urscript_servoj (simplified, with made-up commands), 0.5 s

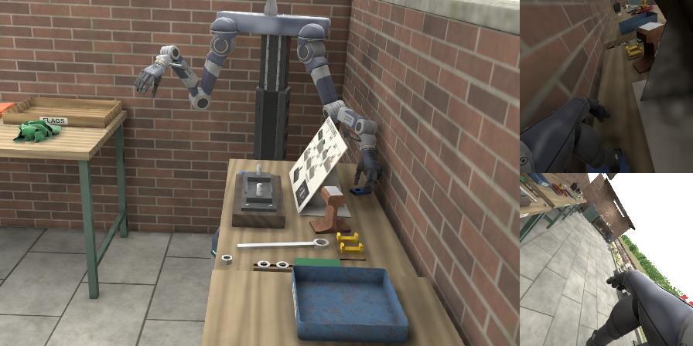R joints 85 26 -39 121 41 -82 -28, 420 -439 294, 34 -23 -91, 94 4 34, 96, tips 15 -12 123, 21 106 124, 4 106 125, -13 107 122, -28 104 102. L joints 56 37 -30 56 29 -50 5, 558 524 55, 17 -20 -97, -80 -60 -2, 60, tips 15 -10 125, 24 -84 126, 6 -84 125, -10 -40 66, -21 -39 59. Torso joints 645. Base. Camera 2528 593 820, -91 -22 -36, -25 97 5
right: servoj([1.4855, 0.4529, -0.6772, 2.1118, 0.7241, -1.4386, -0.4911])
right: rq_move(0)
right: set_thumb([0.015, -0.012, 0.123])
right: set_index([0.021, 0.106, 0.124])
right: set_middle([0.004, 0.106, 0.125])
right: set_ring([-0.013, 0.107, 0.122])
right: set_little([-0.028, 0.104, 0.102])
left: servoj([0.9839, 0.6462, -0.5223, 0.9727, 0.5127, -0.8673, 0.0913])
left: rq_move(96)
left: set_thumb([0.015, -0.010, 0.125])
left: set_index([0.024, -0.084, 0.126])
left: set_middle([0.006, -0.084, 0.125])
left: set_ring([-0.010, -0.040, 0.066])
left: set_little([-0.021, -0.039, 0.059])
set_torso([0.645])
set_base([0.000, 0.000, 0.0000])

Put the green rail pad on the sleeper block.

left: servoj([1.0200, 0.6097, -0.5219, 1.0288, 0.5084, -0.8966, 0.0636])
left: rq_move(95)
left: set_thumb([0.015, -0.009, 0.125])
left: set_middle([0.007, -0.084, 0.125])
left: set_ring([-0.010, -0.040, 0.067])
left: set_little([-0.021, -0.040, 0.059])
set_base([0.000, 0.000, -0.0002])
